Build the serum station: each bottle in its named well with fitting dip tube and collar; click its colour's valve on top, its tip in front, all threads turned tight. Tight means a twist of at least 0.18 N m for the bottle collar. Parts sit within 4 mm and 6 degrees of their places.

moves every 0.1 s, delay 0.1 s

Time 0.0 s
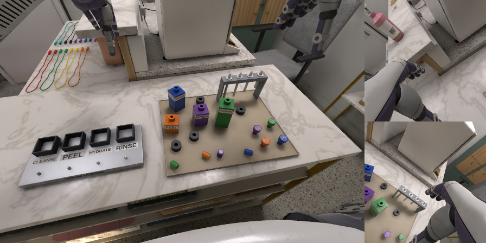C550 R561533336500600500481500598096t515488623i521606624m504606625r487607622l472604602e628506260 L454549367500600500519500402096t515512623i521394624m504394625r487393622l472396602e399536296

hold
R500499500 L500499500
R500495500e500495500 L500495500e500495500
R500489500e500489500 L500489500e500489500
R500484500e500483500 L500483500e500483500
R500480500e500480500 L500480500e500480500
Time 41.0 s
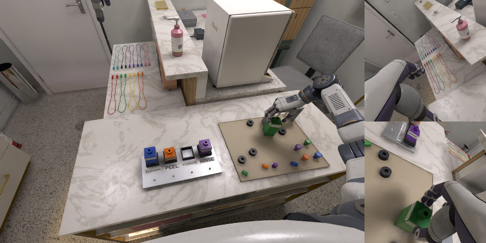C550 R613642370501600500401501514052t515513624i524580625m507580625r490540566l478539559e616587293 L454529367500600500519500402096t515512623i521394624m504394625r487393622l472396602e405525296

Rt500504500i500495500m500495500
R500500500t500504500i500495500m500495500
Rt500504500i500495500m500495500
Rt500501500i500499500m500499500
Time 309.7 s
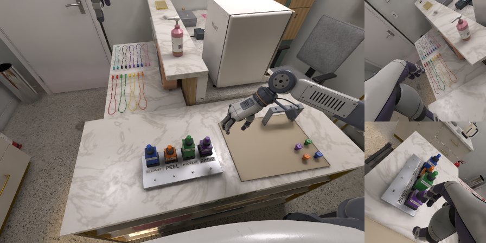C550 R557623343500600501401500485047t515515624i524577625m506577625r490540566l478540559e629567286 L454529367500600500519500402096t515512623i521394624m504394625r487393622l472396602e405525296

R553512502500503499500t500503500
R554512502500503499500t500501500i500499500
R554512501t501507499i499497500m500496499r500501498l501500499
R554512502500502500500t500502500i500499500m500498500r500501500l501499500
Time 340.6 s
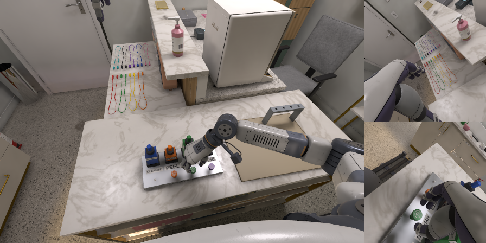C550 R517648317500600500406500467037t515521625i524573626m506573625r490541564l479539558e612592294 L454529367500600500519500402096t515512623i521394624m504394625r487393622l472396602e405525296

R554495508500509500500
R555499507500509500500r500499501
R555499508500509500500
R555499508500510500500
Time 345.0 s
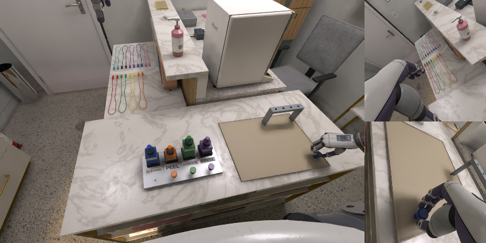C550 R656659335500600500412500548018t515531624i524564626m506563625r490540563l479540557e633571273 L454530367500600500519500402096t515512623i521394624m504394625r487393622l472396602e405525296

R489474499500498500500r500500497l500500498
R473475496500495500500t502513497r500500497l500500498
R455484492500492500500l500501498
R445492491500491501500t502515495i498492497m500493497r500501497l500501498
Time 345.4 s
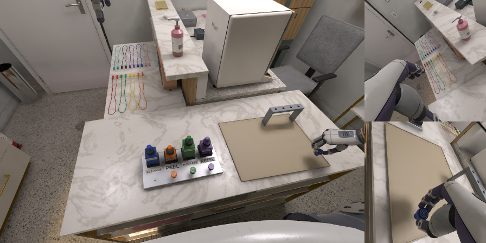C550 R648651334500600500410500544018t515530624i524563626m506563625r490540559l479540554e638557268 L454530367500600500519500402096t515512623i521394624m504394625r487393622l472396602e405525297

R444495491500491501500t502516495i498491497l500501498
R443497492500491501500t502517494m500492496l500501498
R445497492500491500500t502517495m500492497r500501499
R445497491500491501500
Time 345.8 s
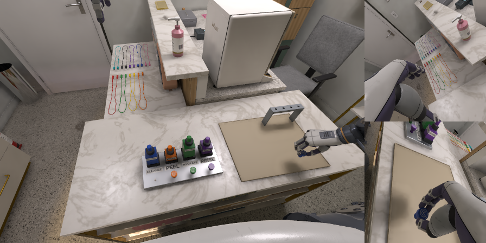C550 R628649331500600500406500533018t515531624i524563625m506563625r490541557l478541552e639548266 L454530367500600500519500402096t515512623i521394624m504394625r487393622l472396602e405525296

R444496491500491501500
R444496492500491501500r499501499
R445496493500491500500
R445497492500490500500
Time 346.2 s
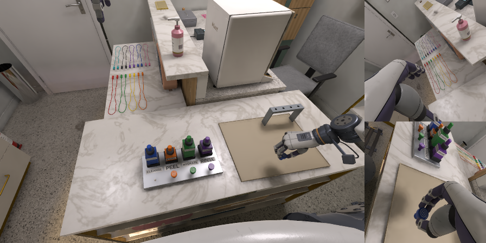C550 R605648327500600500402500521018t515531624i524563625m506563625r490542556l478542551e638545266 L454530367500600500519500402096t515512623i521394624m504394625r487393622l472396602e405525297

R444496492500490501500
R445496491500491501500
R444496491500491500500
R445497492500491500500
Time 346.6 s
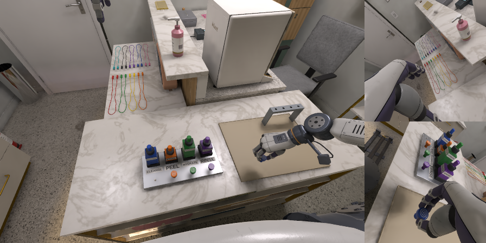C550 R579646323500600500400500506018t515531624i524563625m506563625r490542556l478542551e638554268 L454530367500600500519500402096t515512623i521394624m504394625r487393622l472396602e405525296

R445497492500491501500
R445497492500491501500
R445496492500491500500e486538518
R444496492500491500500
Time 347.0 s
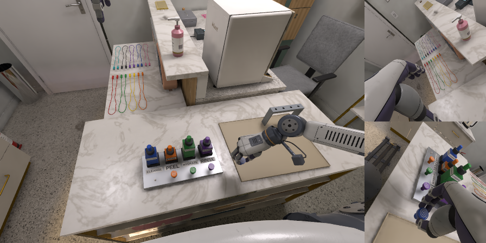C550 R560645321500600500400500494018t515531624i524563625m506563625r490542556l478542551e635566271 L454530367500600500519500402096t515512623i521394624m504394625r487393622l472396602e405525296

R444496492500491500500
R444497491500491501500
R445497491500491501500
R445496491500491500500
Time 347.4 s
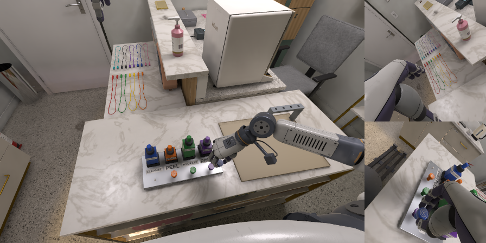C550 R536643317500600500402500481018t515531624i524563625m506563625r490542556l478542551e626582281 L454529367500600500519500402096t515512623i521394624m504394625r487393622l472396602e405525296

R445496491500491500500
R444496492500491500500
R445497492500491500500
R445496491500491500500
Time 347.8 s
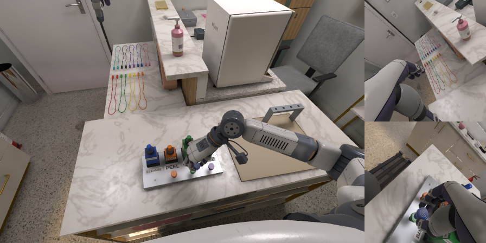C550 R514642314500600500405500469018t515531624i524563625m506563625r490542556l478542551e610596292 L454529367500600500519500402096t515512623i521394624m504394625r487393622l472396602e405525296

R445496491500491500500
R444496491500491500500
R445499492500491500500
R452510493500492501500
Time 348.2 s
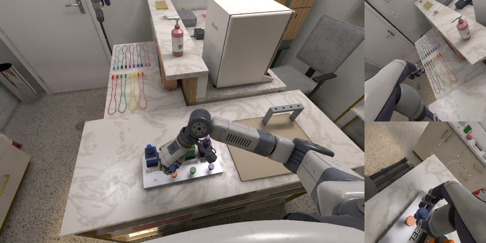C550 R488640310500600500411500455018t515531624i524563625m506563625r490542556l478542551e582605305 L454529367500600500519500402096t515512623i521394624m504394625r487393622l472396602e405525296

R461522494500493501500
R478528496
R492527498
R500517500
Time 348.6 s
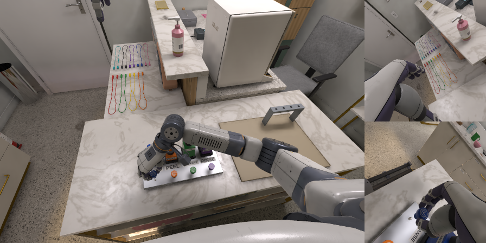C550 R474649308500600500415500448018t515531624i524563625m506563625r490542556l478542551e572609305 L454529367500600500519500402096t515512623i521394624m504394625r487393622l472396602e405525296

R501506500
hold
hold
R500505501t502520493i499489497m499491496r500501500
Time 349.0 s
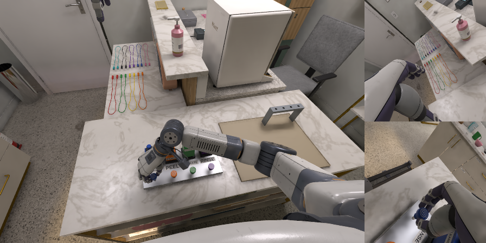C550 R474652308500600500414500448018t515531624i524563625m506563625r490542556l478542551e572610304 L454529367500600500519500402096t515512623i521394624m504394625r487393622l472396602e405525296

R501510502t503523492i498488496m499489495
R502513501
R501512501
R501508501i498487496
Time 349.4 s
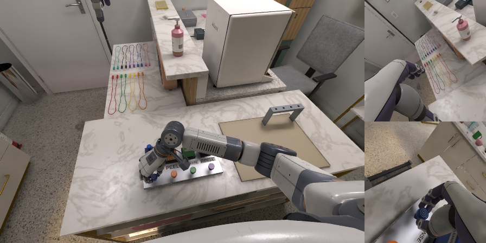C550 R474655309499600500414500448017t515531624i524563625m505563625r490543556l478542551e572611303 L454529367500600500519500402096t515512623i521394624m504394625r487393622l472396602e405525296

hold
hold
hold
R502509501t504533486i497483494m500485494
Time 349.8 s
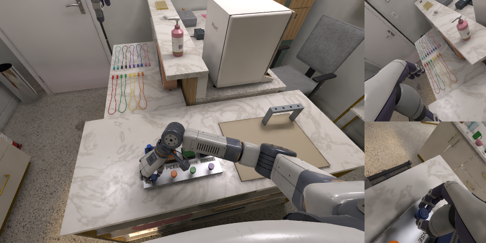C550 R474656309499600500414499448017t515531624i524563625m505562624r490543556l478542551e572611303 L454529367500600500519500402096t515512623i521394624m504394625r487393622l472396602e405525297

R502514501t504536483i497481493m500484493
R503517502t504537482i497480492m500483492
R503518502
R503517502
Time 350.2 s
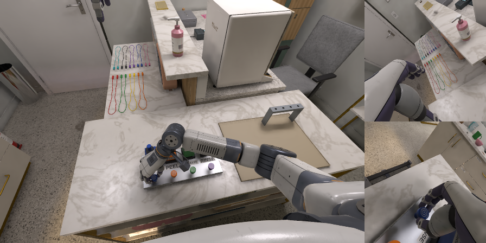C550 R474657310498600500414499448016t516532624i524563625m506562624r490543556l478542551e572611303 L454529367500600500519500402096t515512623i521394624m504394625r487393622l472396602e405525297

R503517502i497480493
hold
hold
R503512501
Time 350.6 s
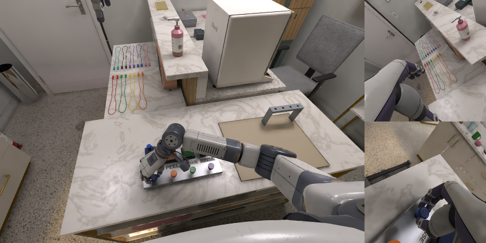C550 R474658310498600500414498448016t516532624i525563625m506562624r490543556l478542551e572611303 L454529367500600500519500402096t515512623i521394624m504394625r487393622l472396602e405525297

R502508500t502528489i497485495m499487495
R501504499t501510497i499495498m500495498
R500501499t500499500i500501500m500501500
R500500499t500497500i500503500m500503500
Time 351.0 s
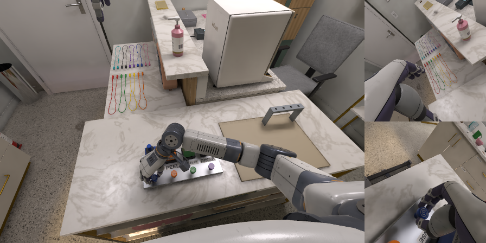C550 R474657309499600500414499448017t516531624i525564625m506563624r490543556l478542551e572611303 L454529367500600500519500402096t515512623i521394624m504394625r487393622l472396602e405525297

Rt500496500i500505500m500504500
Rt500491500i499509500m500509500r500498503l501498502
Rt499492500i499506500m500509500r500497504l501497503
R500499500t499495500m500505500r500498507l500498505
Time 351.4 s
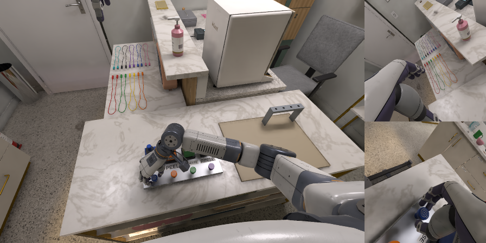C550 R474657309500600500414500448031t516524624i525571625m506570624r490542558l479541552e572611303 L454529367500600500519500402096t515512623i521394624m504394625r487393622l472396602e405525296

R500497500t499494500i499505500m500505500l500499504
R500486500t500484500i500516500m500515500r500500504
R500474500t500473500i500527500m500527500r500500502l501500502
R501462501t500473499i500524500m500528501r500500502
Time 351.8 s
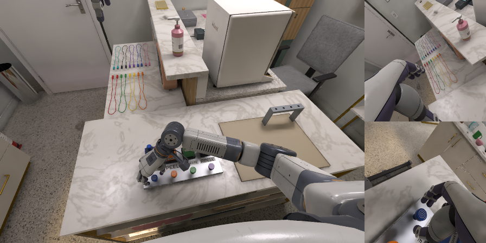C550 R474653309500600500414500448056t515512624i524583626m506583625r490540564l478539557e572611303 L454529367500600500519500402096t515512623i521394624m504394625r487393622l472396602e405525296

R502457501t500481498r500500502l501500502
R508455503i500508499m500508500
R515458504i500504499
R524463508t500499500l500500501
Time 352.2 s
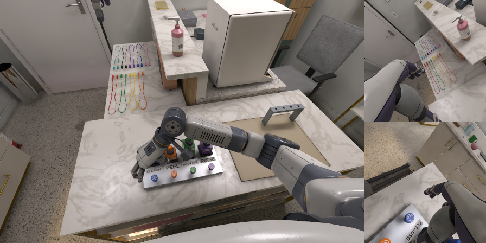C550 R478634310500600500414500448096t515488623i524605625m506606625r490540566l479539559e575604309 L454529367500600500519500402096t515512623i521394624m504394625r487393622l472396602e405525296

R531470509
R538477511
R541483512
R543487513
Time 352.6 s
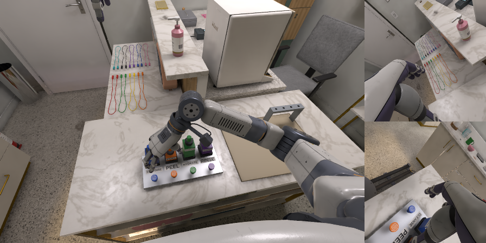C550 R490624313499600500414500448096t515488623i524606624m506606625r490540566l479539560e583599310 L454529367500600500519500402096t515512623i521394624m504394625r487393622l472396602e405525296

R543489513
R543489513
R542489513
R543489513e534480488
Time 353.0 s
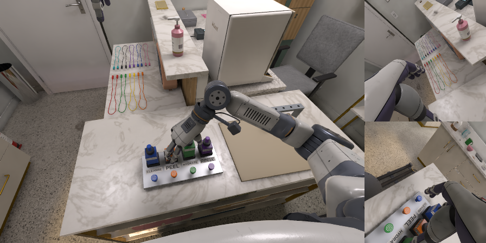C550 R508619318499600500414500448096t515488623i524606624m506606625r490540566l479539560e598594306 L454529367500600500519500402096t515512623i521394624m504394625r487393622l472396602e405525296

R543489513
R543489513
R543489513
R543489513
